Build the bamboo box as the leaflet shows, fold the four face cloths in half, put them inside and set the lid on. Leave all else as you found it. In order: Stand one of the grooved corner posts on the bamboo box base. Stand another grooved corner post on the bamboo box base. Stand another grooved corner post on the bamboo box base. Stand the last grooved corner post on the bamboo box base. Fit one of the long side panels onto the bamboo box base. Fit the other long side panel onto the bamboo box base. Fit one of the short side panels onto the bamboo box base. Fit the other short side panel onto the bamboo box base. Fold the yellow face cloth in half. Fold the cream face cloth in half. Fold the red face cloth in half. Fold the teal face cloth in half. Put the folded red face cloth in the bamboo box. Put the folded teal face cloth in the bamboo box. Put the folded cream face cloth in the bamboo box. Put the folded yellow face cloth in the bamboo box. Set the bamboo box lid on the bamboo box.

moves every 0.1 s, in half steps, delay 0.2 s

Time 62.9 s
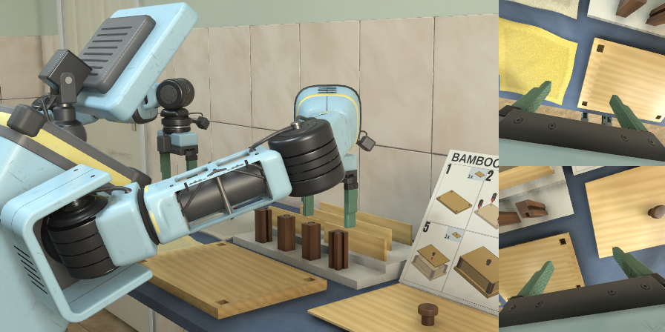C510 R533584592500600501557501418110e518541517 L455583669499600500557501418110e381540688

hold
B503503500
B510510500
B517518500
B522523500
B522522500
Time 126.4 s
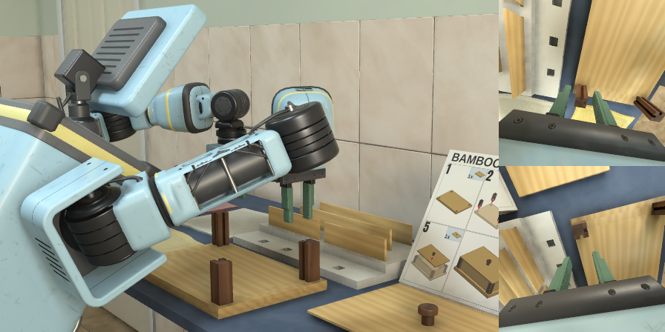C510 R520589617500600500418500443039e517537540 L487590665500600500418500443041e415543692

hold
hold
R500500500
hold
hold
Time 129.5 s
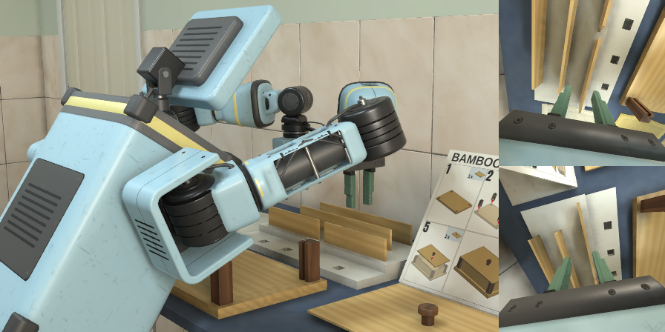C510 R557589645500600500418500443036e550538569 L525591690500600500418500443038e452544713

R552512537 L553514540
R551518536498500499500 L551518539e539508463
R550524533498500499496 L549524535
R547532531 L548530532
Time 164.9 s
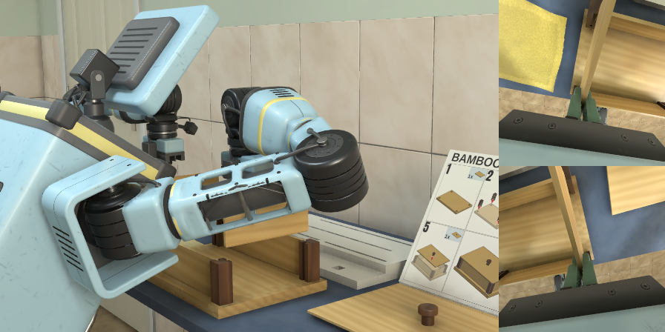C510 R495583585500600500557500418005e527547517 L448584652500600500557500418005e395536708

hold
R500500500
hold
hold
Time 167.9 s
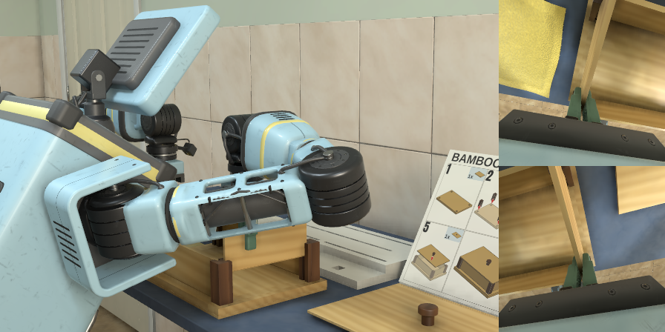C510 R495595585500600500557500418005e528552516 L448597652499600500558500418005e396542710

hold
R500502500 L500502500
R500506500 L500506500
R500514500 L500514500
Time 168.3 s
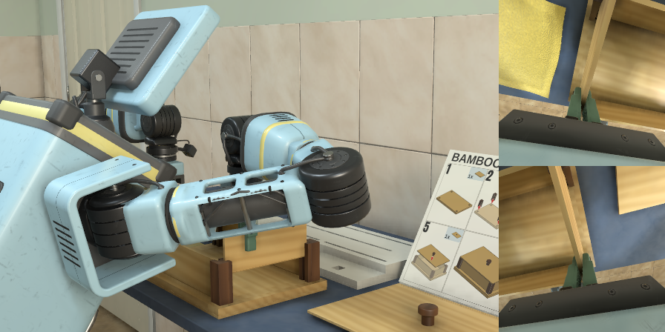C510 R495595585500600500557500418005e528552516 L448597652500600500558500418005e396542710

R500518500 L500518500
R500524500 L500524500
R500530500 L500530500
R500534500 L500534500
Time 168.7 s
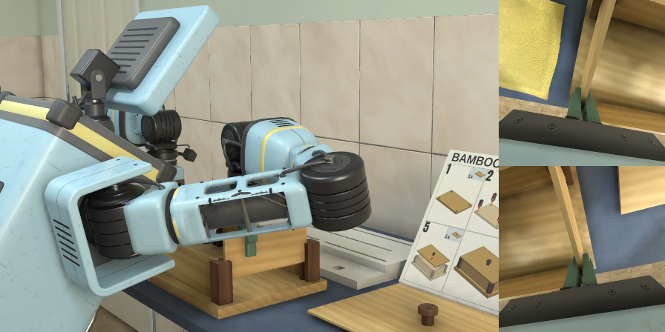C510 R495599585500600500557500418005e528554516 L448600652500600500557500418005e397543710

R500532500 L500534500e500508504
R500528500 L500528500e502506501
R498522499 L500520500
R498514499 L500514500
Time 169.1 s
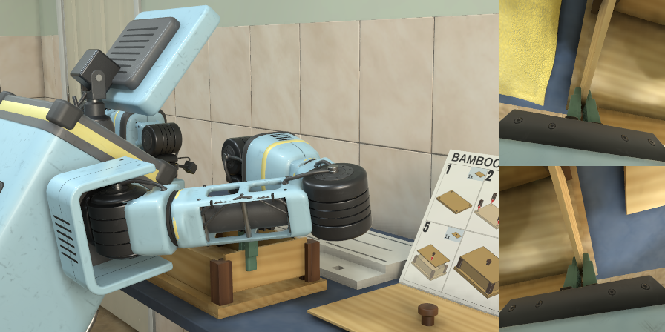C510 R495606585500600500557500418005e529558516 L448607652499600500557500418005e398547711

R500508500e500498496 L500508500
hold
hold
hold
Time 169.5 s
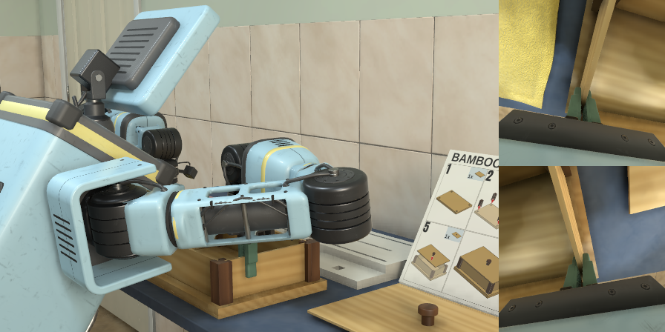C510 R495608585500600500557500418005e529559516 L448609652500600500557500418005e398548711

R500504500499500502525 L499504502500500500525
hold
L500504500
hold
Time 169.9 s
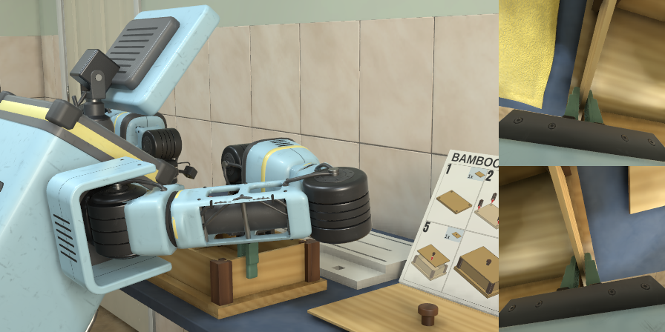C510 R495609585500600500557500418019e529559516 L448610652500600500557500418018e398548711

hold
hold
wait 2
R500492500 L500492500
R500482500 L500480500
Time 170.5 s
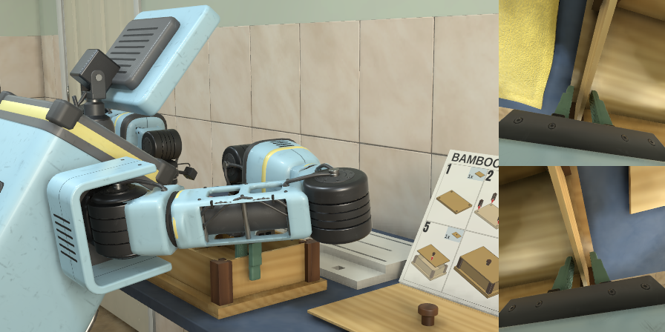C510 R495609585500600500557500418030e529559516 L448610652500600500557500418030e398548711

R500466500 L500464500
R500450500 L500450500
R498434503500502500500 L501434498500502500500
R497428505500506500503e494458510 L501428494499506502503
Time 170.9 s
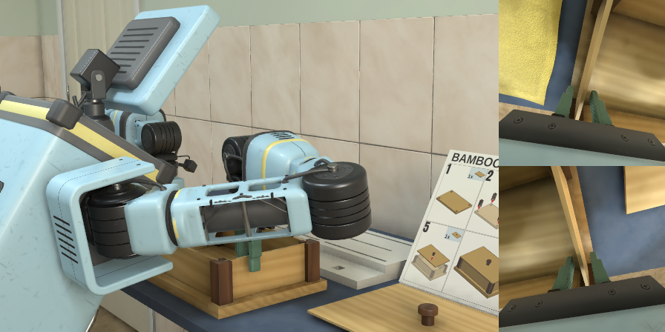C510 R495603585500600500557500418030e529557516 L448604652500600500557500418030e397546711

R494452506500518500500e495466508 L503452495500518500500
R494478506500530500500e496480510 L503480495500530500503
R493492507500536500500e498488511 L505494496500534500500
R492494509500536500500e496484514 L503494495500536500500
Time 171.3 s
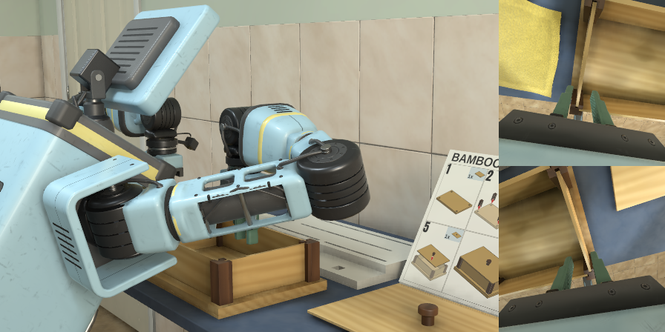C510 R494591586500600500549500413033e528550517 L448592651500600500549500413034e397540709

R489496510500536500500 L504494493500536500500
R489494510500536500504 L504494493500536500503
R491494511500536500500 L504494493500536500500e510496495
R491494511500536500505 L505494492500536500500
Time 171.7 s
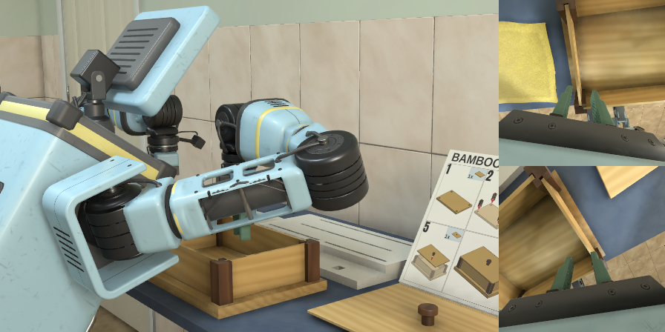C510 R492590588500600500523500403033e527547520 L449591650500600500524500403037e399541709

R489494510500536500500 L505494492500536500500
R490496508500536500500 L506496494500536500503
R492494509501534498500 L506496494500534500500
R491494511501534498503 L504494493500534500500
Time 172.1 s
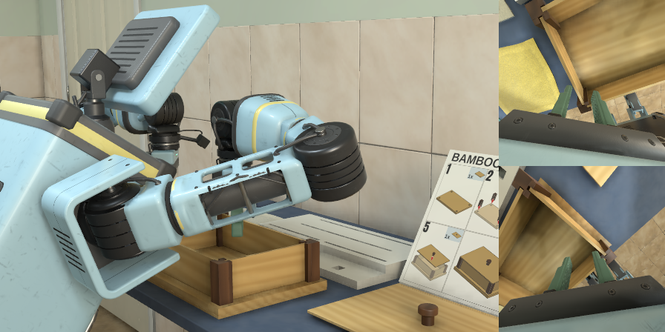C510 R489588590500600500496500400039e527544523 L450589648500600500496500400040e401541708

R489494510500536500500e495480508 L505494492500536500500
R489494510500536500500 L505496492500536500503
R489494510500536500500 L504494493500536500500
R489494510500534500503 L504494493500536500500e507496497
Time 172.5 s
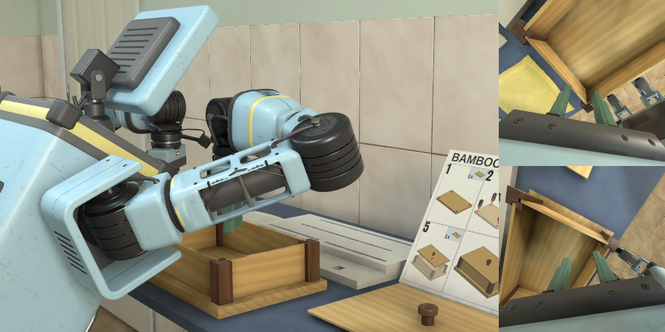C510 R487587592500600500469500405042e526541525 L452588647500600500470500405043e404542707

R491496511500536500500 L504494493500536500500
R492494509500536500500 L505494492500534500504
R490494508500534500500 L505496492500534500500
R489494510500536500503 L504494493500536500500
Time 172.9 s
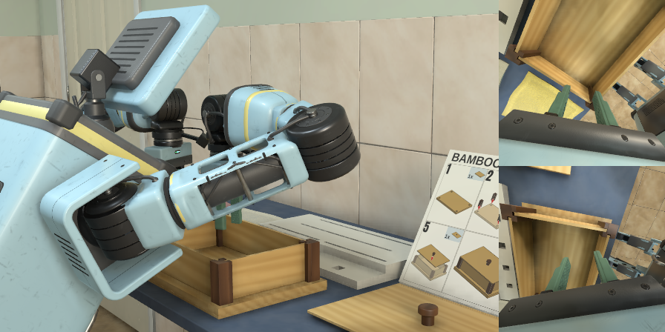C510 R485586594500600500444500417045e525537528 L452587645500600500445499417047e406542707

R489494510500536500500 L504494493500536500500
R489494510501534498500e491478506 L506494494500534500500
R492496509503530499500 L506496494500530500500
R494496506502524501500 L503496495500524500503
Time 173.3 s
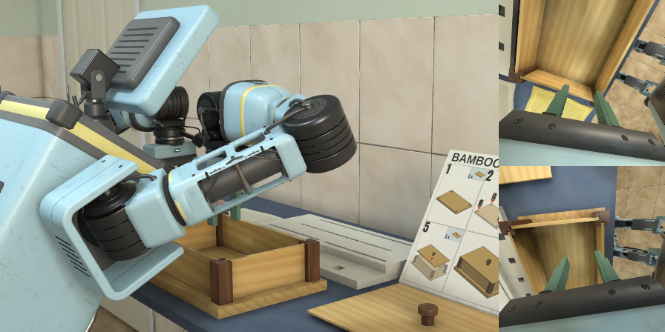C510 R483585596500600499424500435048e524534531 L454586643499600500425499434047e409544706

R495498504499514502500 L502498497500516500500
R498500503500508500500e502506508 L501500498500508500500
R499500502e504510505
hold
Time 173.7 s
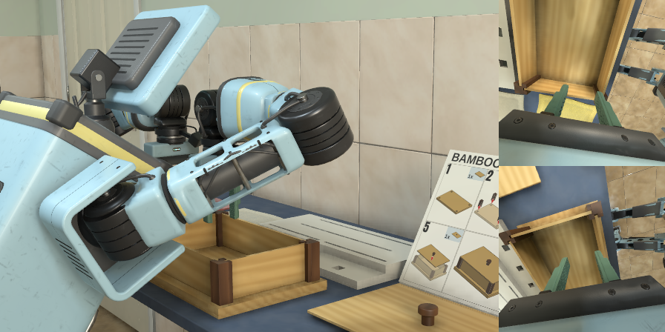C510 R482584597500600500415500447048e522531532 L454585643499600500415499447050e411545705

hold
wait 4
B501503500
B501507500
L499500502500502500500 B501511500
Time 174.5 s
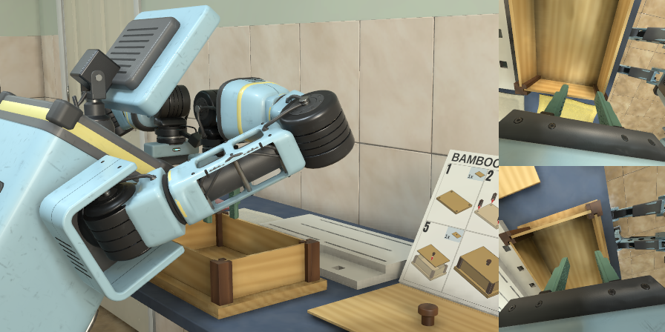C510 R482584598500600500415500448048e523533533 L454585643499600500415499447050e411545705

B501514500
B502517500
B502520500
B502523500
